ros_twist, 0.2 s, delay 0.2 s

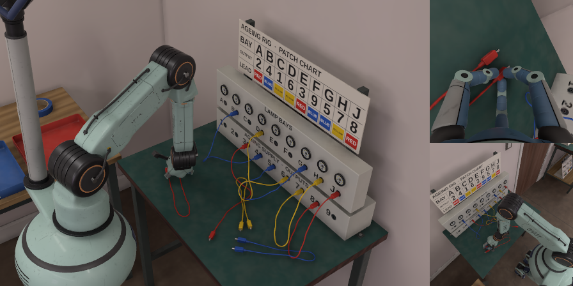R 410 232 775, 24 59 -77, 95 4 32, 11, tips 0 -14 143, 11 6 143, -12 8 144. Base. Camera -317 -1074 2090, 44 64 -63, 82 -57 0

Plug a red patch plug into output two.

twist: {linear: {x: -0.002, y: -0.001, z: 0.022}, angular: {x: 0.00, y: 0.00, z: 0.00}}
gripper: {position: 0.000}
thumb: {thumb_x: 0.000, thumb_y: 0.000, thumb_z: 0.000}
index: {index_x: 0.000, index_y: 0.000, index_z: 0.000}
middle: {middle_x: 0.000, middle_y: 0.000, middle_z: 0.000}
cmd_vel: {linear: {x: 0.000, y: 0.000}, angular: {z: 0.00}}
